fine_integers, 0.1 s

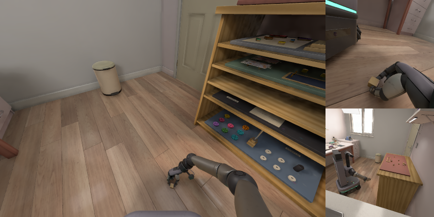R 370 -56 24, -56 12 -82, 21 98 0, 9, tips 13 23 104, 13 53 105, 5 37 56, -8 35 50. Base. Head 0 40. Camera 136 -1 828, 76 0 -64, 0 -100 0
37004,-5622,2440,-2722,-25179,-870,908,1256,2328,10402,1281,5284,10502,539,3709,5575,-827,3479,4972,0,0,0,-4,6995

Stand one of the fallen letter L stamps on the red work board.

37005,-5603,5223,-2719,-25173,-876,0,1306,2779,10307,1314,5001,10424,535,3659,5680,-829,3448,5062,0,10,4,12,6997
